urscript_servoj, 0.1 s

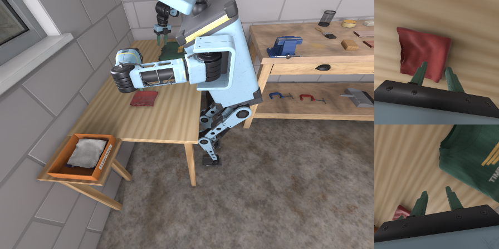R joints 138 74 -104 134 -92 84 105, 407 -317 996, 23 0 -97, -69 -70 -16, 44. L joints 114 15 -99 93 -95 82 78, 488 25 873, 3 2 -100, -1 -100 -2, 46. Torso joints 415. Base. Camera 55 823 1481, 13 -62 -77, -99 -11 -8
servoj([2.4161, 1.2926, -1.8199, 2.3315, -1.6074, 1.4738, 1.8245]) # right
rq_move(152) # right
servoj([1.9869, 0.2669, -1.7254, 1.6256, -1.6503, 1.4225, 1.3624]) # left
rq_move(149) # left
set_torso([0.415])
set_base([0.000, 0.000, 0.0000])

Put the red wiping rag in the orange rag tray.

servoj([2.4165, 1.2915, -1.8193, 2.3319, -1.6067, 1.4735, 1.8256]) # right
servoj([1.9618, 0.1889, -1.7629, 1.5519, -1.6767, 1.4422, 1.3736]) # left
set_base([0.000, 0.000, 0.0001])
